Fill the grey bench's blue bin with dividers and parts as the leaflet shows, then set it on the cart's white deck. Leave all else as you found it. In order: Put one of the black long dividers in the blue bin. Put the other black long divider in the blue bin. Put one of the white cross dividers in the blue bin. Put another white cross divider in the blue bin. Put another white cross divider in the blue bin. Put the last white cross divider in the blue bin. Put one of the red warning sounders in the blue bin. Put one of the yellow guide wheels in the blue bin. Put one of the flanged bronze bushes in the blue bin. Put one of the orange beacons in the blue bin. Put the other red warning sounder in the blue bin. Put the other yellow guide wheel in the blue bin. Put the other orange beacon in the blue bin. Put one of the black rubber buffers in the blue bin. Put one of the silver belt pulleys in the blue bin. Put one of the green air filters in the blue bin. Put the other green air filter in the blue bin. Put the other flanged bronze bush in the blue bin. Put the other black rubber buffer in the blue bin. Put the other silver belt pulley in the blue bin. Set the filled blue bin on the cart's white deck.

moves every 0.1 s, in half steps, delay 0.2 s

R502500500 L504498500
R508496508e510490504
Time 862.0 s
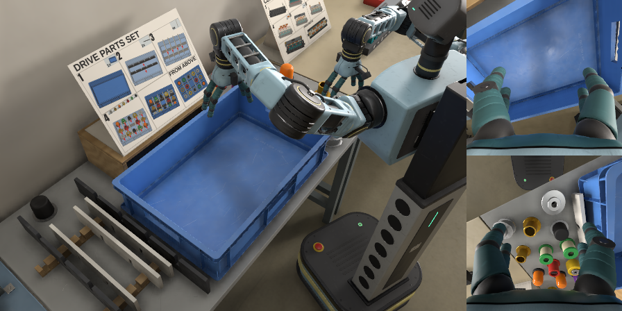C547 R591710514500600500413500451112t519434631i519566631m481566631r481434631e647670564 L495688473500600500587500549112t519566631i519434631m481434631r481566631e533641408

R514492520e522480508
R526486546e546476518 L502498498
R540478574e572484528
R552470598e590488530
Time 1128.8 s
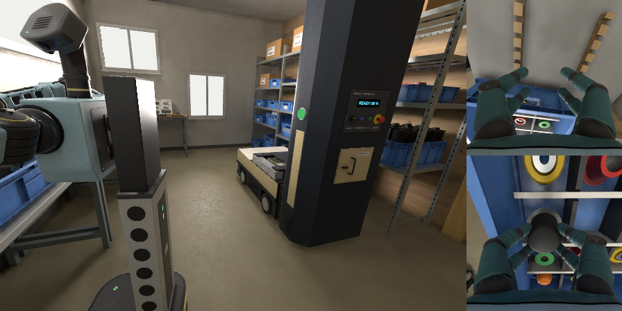C518 R293574422500600500405500470035t519475630i519526630m481524630r481476630e312502494 L284558305500600500412500453047t519532631i519468631m481469631r481532630e357515287

R502570503e487526487
R504554502
R504538502
R504520502
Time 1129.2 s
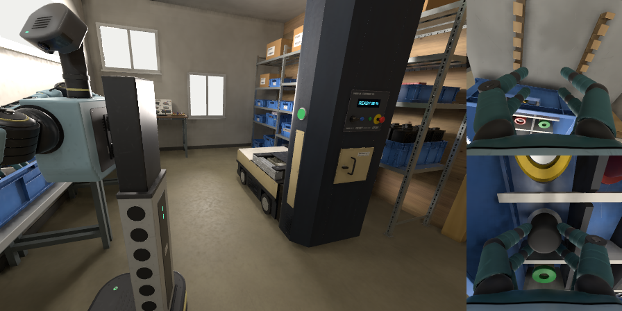C518 R293588422500600500405501470035t519475630i519526630m481524630r481476630e309508492 L284558305500600500412500453047t519532631i519468631m481469631r481532630e357515287

hold
hold
R501498502
hold
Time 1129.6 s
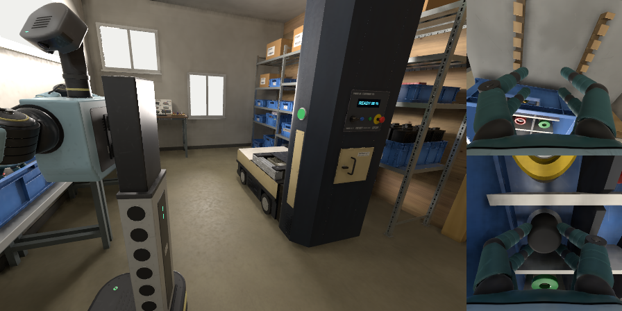C518 R293591422500600500405500470035t519475630i519526630m481524630r481476630e308509492 L284558305500600500412500453047t519532631i519468631m481469631r481532630e357515287

Rt500515495i501476491m501478492r501522492
Rt500505499i500491498m500492498r500508498
R501494502t500499500i500501500m500501500r500499500
Rt500497500i500503500m500503500r500497500
Rt500495500i500505500m500505500r500495500
Rt499494500i500505500m500506500r500493500
Rr500493500
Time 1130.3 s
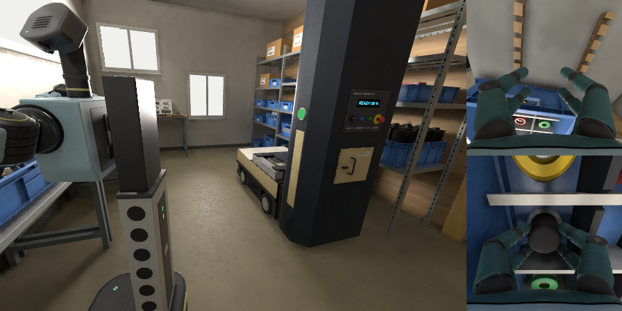C518 R293591422500600500405500470039t519473630i519528631m481527630r481474630e308509492 L284558305500600500412500453047t519532631i519468631m481469631r481532630e357515287

Rt499497501r500496501
Rt500499501
Rm500501501
R502500503
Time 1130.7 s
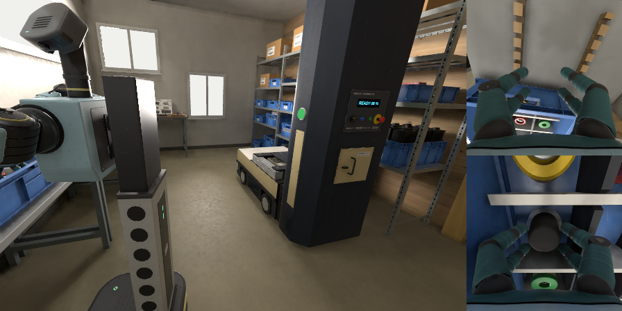C518 R293591422500600500405500470050t519467631i519533631m481533631r481467631e308509492 L284558305500600500412500453047t519532631i519468631m481469631r481532630e357515287

hold
R502500503
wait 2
R502484503
R502464503
R499432510
R497406521
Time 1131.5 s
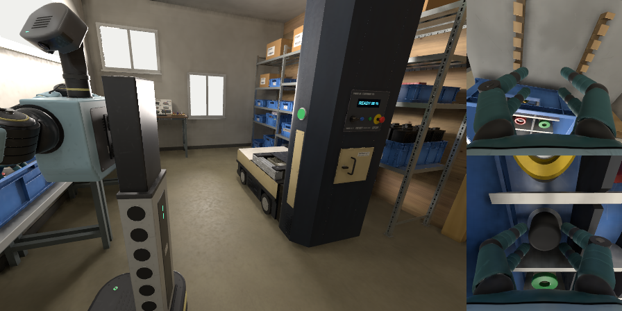C518 R293589422500600500405500470050t519467631i519533631m481533631r481467631e308509492 L284558305500600500412500453047t519532631i519468631m481469631r481532630e357515287

R492396549e537460548
R486400579
R479420605
R475438620
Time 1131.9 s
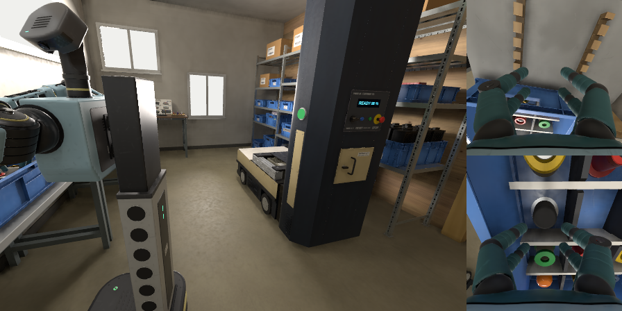C518 R292574427500600500405500470050t519467631i519533631m481533631r481467631e312504498 L284558305500600500412500453047t519532631i519468631m481469631r481532630e357515287

R474456630
R472468634
R473480636e566526569
R473486639e563526559
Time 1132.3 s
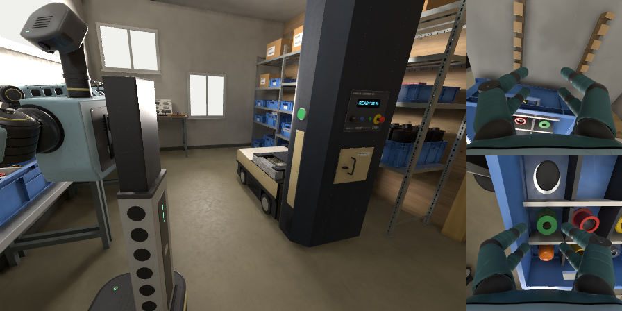C518 R287563450500600499405499470050t519467631i519533631m481533631r481467631e326505517 L284558305500600500412500453047t519532631i519468631m481469631r481532630e357515287

R473490639
R473494639
R473500639
R473506639
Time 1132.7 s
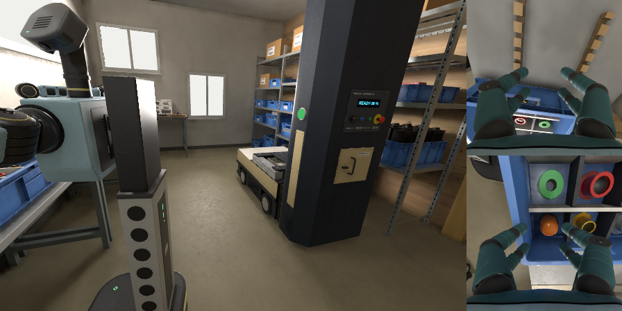C518 R281560474500600499405500470050t519467631i519533631m481533631r481467631e338511527 L284558305500600500412500453047t519532631i519468631m481469631r481532630e357515287

R473514639
R476526637
R476546629
R479564615
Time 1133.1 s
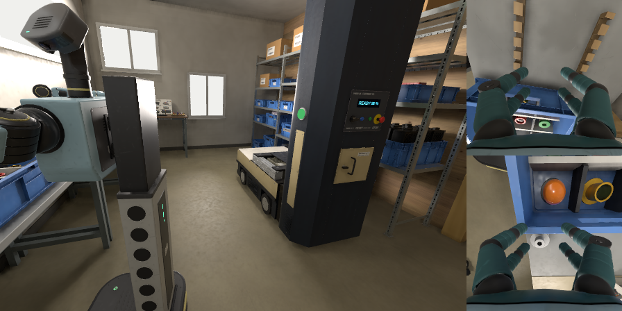C518 R277562495500600499405500470050t519467631i519533631m481533631r481467631e344516531 L284558305500600500412500453047t519532631i519468631m481469631r481532630e357515287

R484578588
R491582559
R498568533
R500548514
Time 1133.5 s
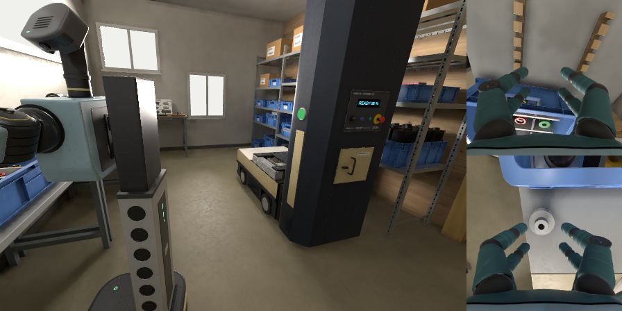C518 R273573514501600499405500470050t519467631i519533631m481533631r481467631e347520533 L284558305500600500412500453047t519532631i519468631m481469631r481532630e357515287

R502526506
hold
hold
hold
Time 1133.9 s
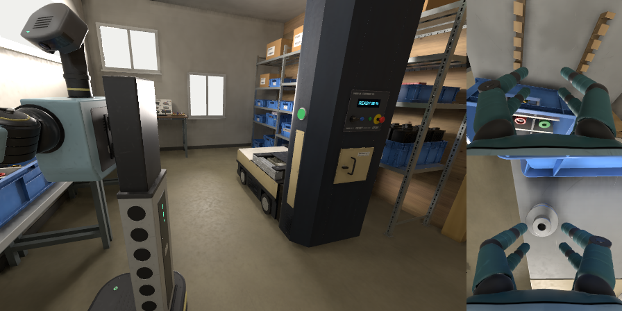C518 R273581517500600500405500470050t519467631i519533631m481533631r481467631e348522533 L284558305500600500412500453047t519532631i519468631m481469631r481532630e357515287

R502498499
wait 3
Re498490497
R501498497
hold
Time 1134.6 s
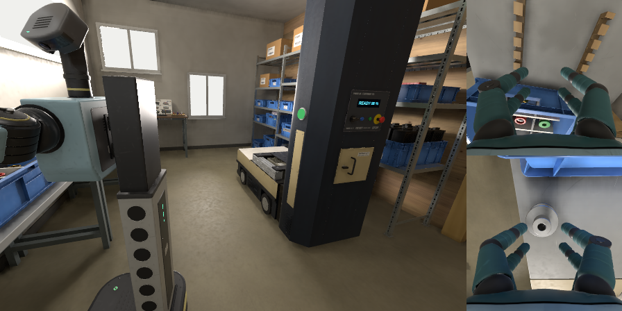C518 R273581517500600500405500470050t519467631i519533631m481533631r481467631e348522533 L284558305500600500412500453047t519532631i519468631m481469631r481532630e357515287

hold
hold
hold
R508508502t500502500i500497500m500496500r500503500
R513520501t500510498i500486498m500485497r500515497
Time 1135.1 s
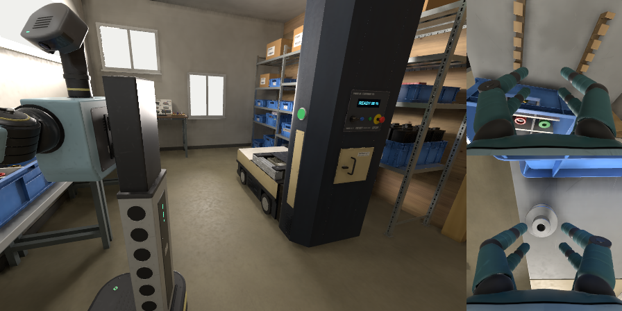C518 R273581516500600500405500470050t519467631i519533631m481533631r481467631e348521533 L284558305500600500412500453047t519532631i519468631m481469631r481532630e357515287

R513538501t500503500i500496500m500496499r500504499
R509550499t500511498i500484497m500484496r500516496
R504548499t500499501i500503501m500504501r500497501
R503534501r500496501
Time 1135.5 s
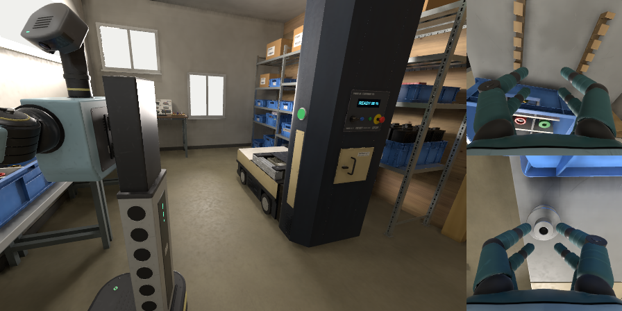C518 R274586517500600500405500470037t519473630i519526630m481525630r481475630e349522533 L284558305500600500412500453047t519532631i519468631m481469631r481532630e357515287

R503518501
hold
Rt500499500
hold
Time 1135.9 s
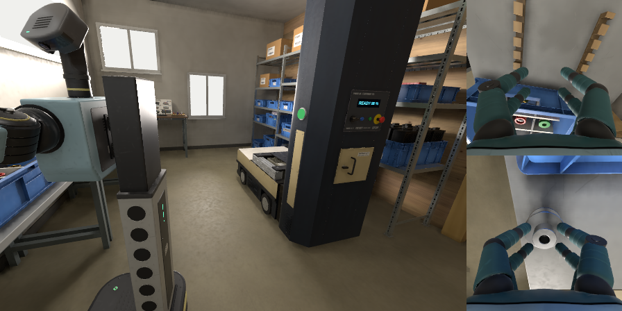C518 R274592517500600500405500470038t519473631i519527631m481527631r481473631e348523533 L284558305500600500412500453047t519532631i519468631m481469631r481532630e357515287

hold
R500500500t500512500i500488500m500488500r500511500
R502502499
R502502499t500512500i500488500m500488500r500511500
Ri500495500m500495500r500504500
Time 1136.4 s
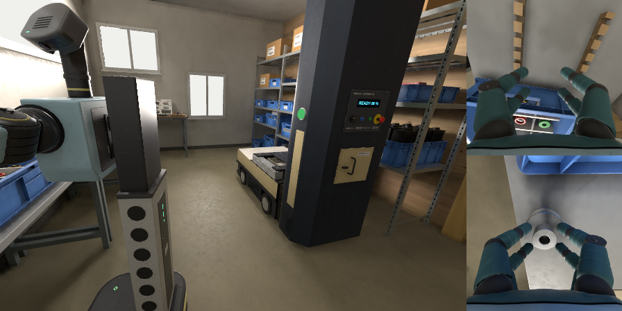C518 R274592517500600500405500470025t519480631i519521631m481521631r481478631e348523533 L284558305500600500412500453047t519532631i519468631m481469631r481532630e357515287

Rt500499500i500501500m500496500r500504500
Rt500505498i500492497m500493497r500505498
Rt500512495i500481493m500483493r500516494
R501498502i500482493r500514494
R503484501i500485494m500486494
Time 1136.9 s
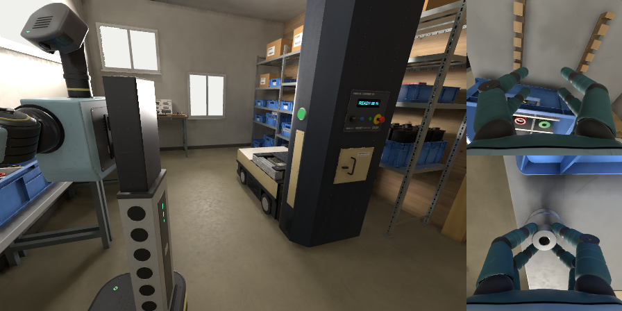C518 R274592516500600500405500470018t519483631i519517631m481516631r481484630e348523533 L284558305500600500412500453047t519532631i519468631m481469631r481532630e357515287

R503466501t499509497i500487495m500488495r500511496
R502432499t499510496i500485494m500486494r500513495
R502400499t499511495i500484493m500485493r500514494
R502376499t500512495i500482492m500483492r500515493
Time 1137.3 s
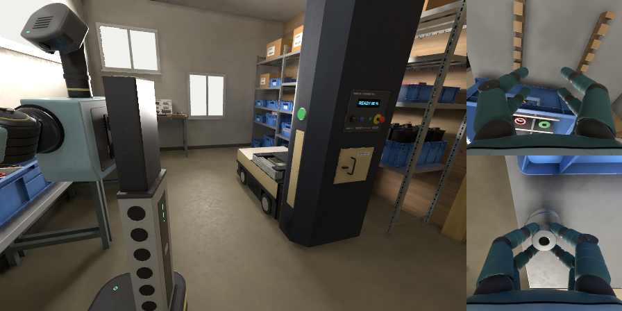C518 R274587517500600500405500470015t519485631i519516631m481514630r481485630e349523534 L284558306500600500412500453047t519532631i519468631m481469631r481532630e357515287

R504366495m500484493r500515494
R507368481m500483493
R511376459r500516493
R519400427e481468489
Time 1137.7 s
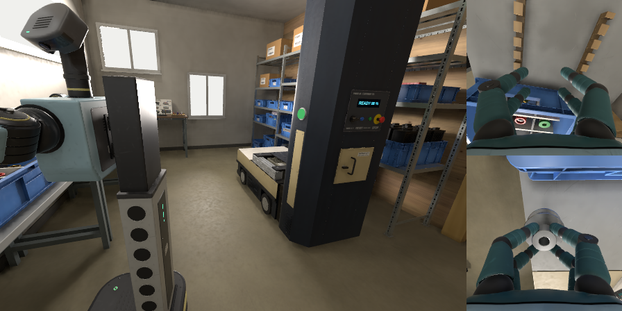C518 R274566516500600500405499470014t520485630i519515631m481514630r481485630e349520533 L284558306500600500412500453047t519532631i519468631m481469631r481532630e357515287

R527424400e479466487
R532448380e478466486
R536464370e471466481
R536478367e467468479
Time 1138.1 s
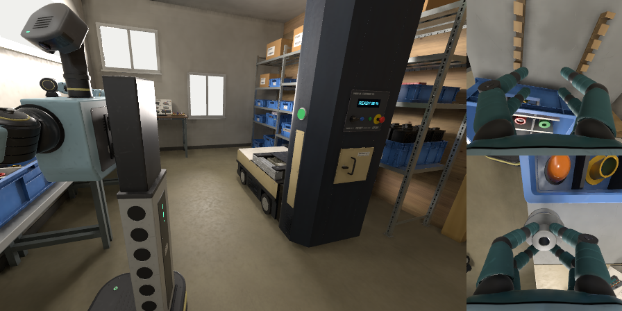C518 R277552503499600500405500470014t520485630i519515631m481514630r481485630e347516532 L284558306500600500412500453047t519532631i519468631m481469631r481532630e357515287

R536486367e461466473
R536494367e457462469
R536496367e452460460
R538500366e449456452
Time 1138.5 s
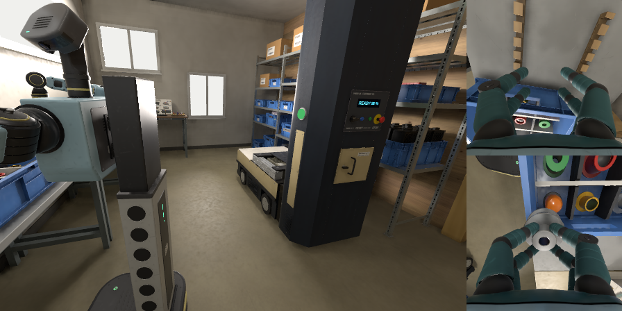C518 R283549481500600501405500470014t520485630i519515631m481514630r481485630e342510529 L284558305500600500412500453047t519532631i519468631m481469631r481532630e357515287

R538502366
R538504366
R536506367
R536510367e441462419
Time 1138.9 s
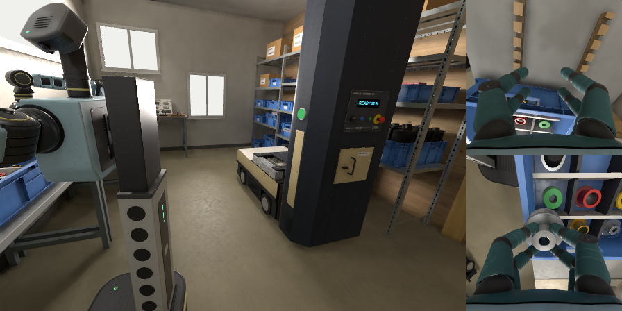C518 R289549457500600501405500470014t520485630i519515631m481514630r481485630e333503521 L284558305500600500412500453047t519532631i519468631m481469631r481532630e357515287

R536510367e444462410
R537512369e449466402
R537512369e451474395
R537514369e457480389
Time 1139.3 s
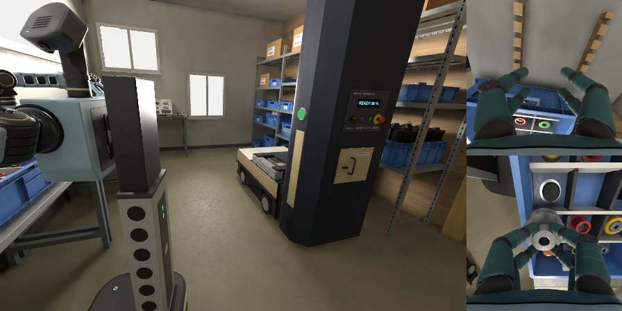C518 R295552431500600501405500470014t520485630i519515631m481514630r481485630e320494503 L284558305500600500412500453047t519532631i519468631m481469631r481532630e357515287

R536516367t499511496i501482492m501484492r501515493e462484383
R536518370e469492379
R536520370e477498376
R536522370i501482492m501484493r501515493e486504375
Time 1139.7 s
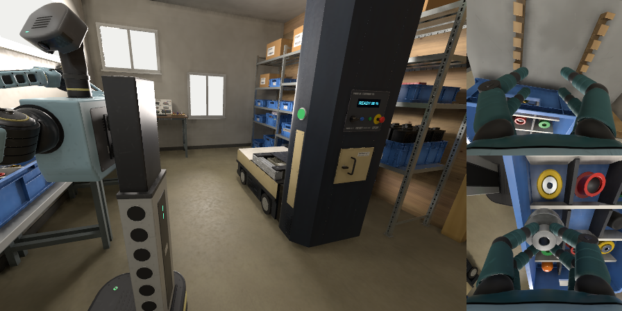C518 R301555408500600501405501470014t520485630i519515630m481514630r481485630e313491482 L284558305500600500412500453047t519532631i519468631m481469631r481532630e357515287

R536526370i501482492m501483493r501516493e493512375
R535530373e500520375
R534534378i501482492m501483492r501516493e508526379
R531540395i501482492m501483492r501516493e511530394
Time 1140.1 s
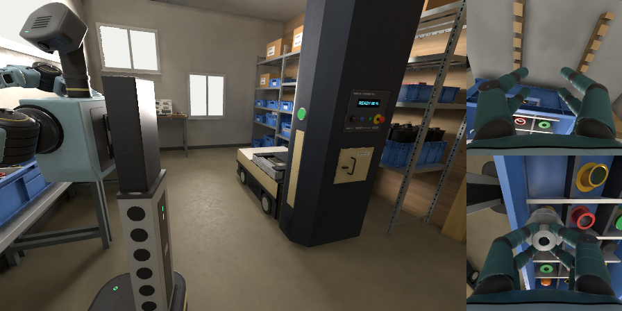C518 R306559385500600501405501470014t519485630i519515630m481514630r481485630e311492460 L284558305500600500412500453047t519532631i519468631m481469631r481532630e357515287

R525544416i501482492m501483492r501516493e513532415
R518540447i501482492m501483492r501515493
R510532472i501482492m501483492r501515493
R503518491i501482492m501483492r501515493
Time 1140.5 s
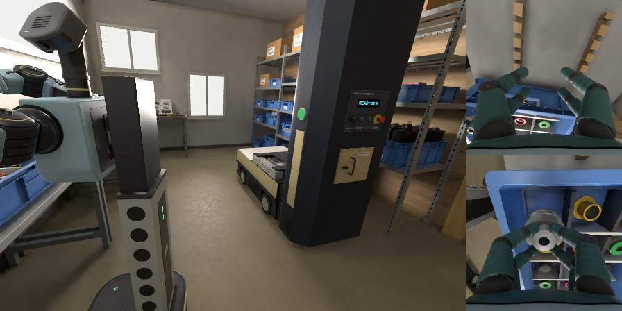C518 R310566370501600501405501470014t519485630i519515630m481514630r481485630e313496446 L284558305500600500412500453047t519532631i519468631m481469631r481532630e357515287

Ri501482492m501483492r501516493
Rt498511496i502482492m502483492r502516493
Ri502482492m502483492r502516493
Ri502482492m502483493r502515494
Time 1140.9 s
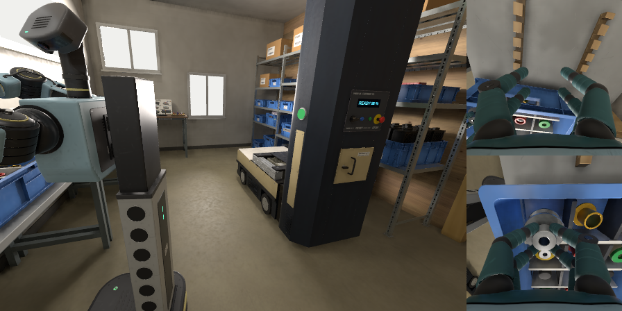C518 R310570367500600500405500470014t519485630i519515630m481514630r481485630e313499442 L284558305500600500412500453047t519532631i519468631m481469631r481532630e357515287

Rt499511496i502482492m502483493r502515494
Ri502482493m502483493r502515494
Ri502483493m502483493r502515494
Ri502483493m502483493r502515494
Ri502483493m502484493r502515494
R503496505i502483493m502484493r502515494
Rt499510496i502484493m502484493r502514494
Ri502484493m502484493r502514494
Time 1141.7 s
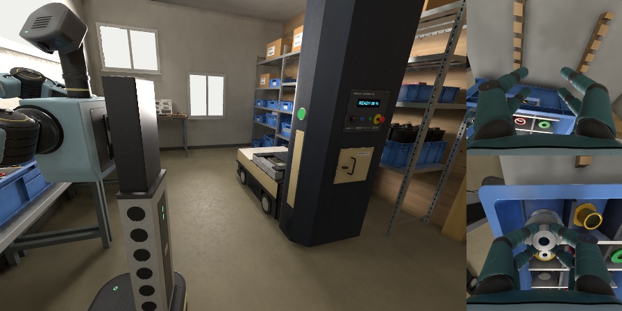C518 R310570367500600500405500470014t519485630i519515631m481514630r481485630e313499443 L284558305500600500412500453047t519532631i519468631m481469631r481532630e357515287

Ri502484493m502484493r502514494
Ri502484493m502484493r502514494
Ri502484493m502484493r502514494
R501506502i502484493m502484493r502514494
R499520503i502484493m502484493r502514494
R499544503i502484493m502484493r502514494
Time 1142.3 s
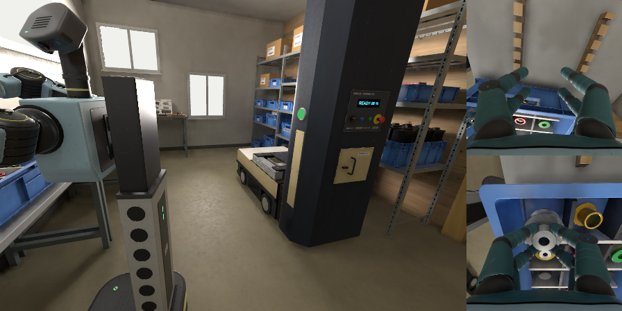C518 R310570368500600500405500470014t519485630i519515631m481514630r481485630e313499443 L284558305500600500412500453047t519532631i519468631m481469631r481532630e357515287

R501566504i502484493m502484493r502514494
R502578503i502484493m502484493r502514494e493534486
R502576503i502484493m502484493r502514494e496530483
R504562502i502484493m502484493r502514494
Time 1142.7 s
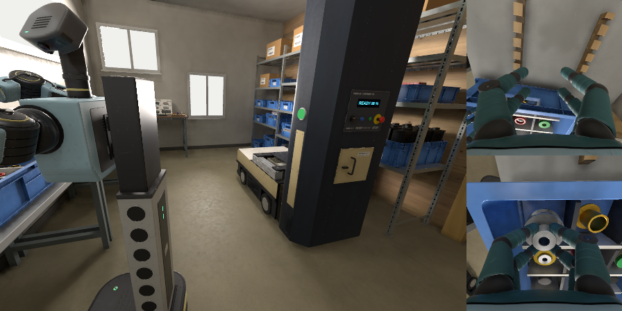C518 R310579368500600500405500470014t519485630i519515631m481514630r481485630e312504441 L284558305500600500412500453047t519532631i519468631m481469631r481532630e357515287

R502544503i502484493m502484493r502514494
R502526503i502484493m502484493r502514494
Ri502484493m502484493r502514494
Ri502484493m502484493r502514494
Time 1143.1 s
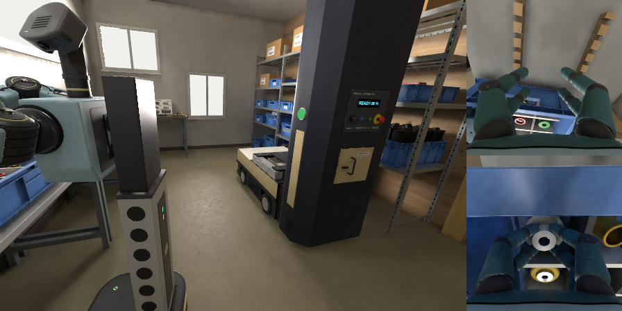C518 R310589368500600500405500470014t519485630i519515631m481514630r481485630e311507439 L284558305500600500412500453047t519532631i519468631m481469631r481532630e357515287

Ri502484493m502484493r502514494
Ri502484493m502484493r502514494
Ri502484493m502484493r502514494
R501498502t500505498i501491497m501492497r501507497
R501496502t500499500i500499500m500499500r500499500
Rt500498500i500502500m500502500r500498500
R504494502t500496500i500504500m500504500r500496500
Rt500493500i500508500m500509500r500493500
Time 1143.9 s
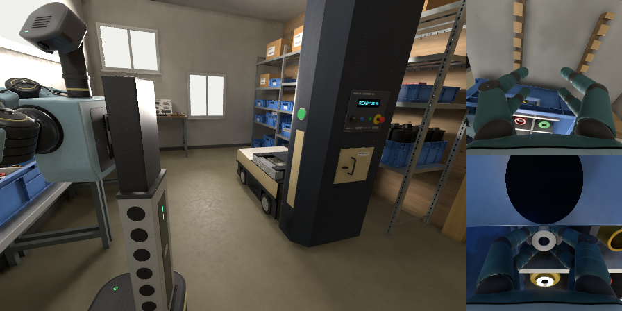C518 R310591368500600500405500470017t519483631i519516631m481515631r481484630e311508439 L284558305500600500412500453047t519532631i519468631m481469631r481532630e357515287

Rt499493500i500508500m500509500r500492500
Ri500506500r500495501
Rt500499500i500502500m500503500
R501490502t500499500i500501500m500501500 L501498509500498500500t499495500i500505500m500504500r500496500
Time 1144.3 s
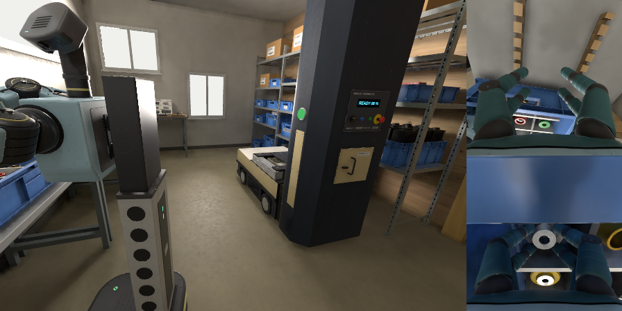C518 R310590368500600500405500470029t519477631i519522631m481522631r481478630e311508439 L284558305500600500412500453047t519532631i519468631m481469631r481532630e357515287

R501476502r500499500 L503494522500492500500
R498452508500498500500 L505490547500484500500t500495500m500504500r500496500
R493424519500494500500 L507484575500474500500t500496500i500504500m500504500r500496500
R477412542500484500500 L509480600500464500500i500504500
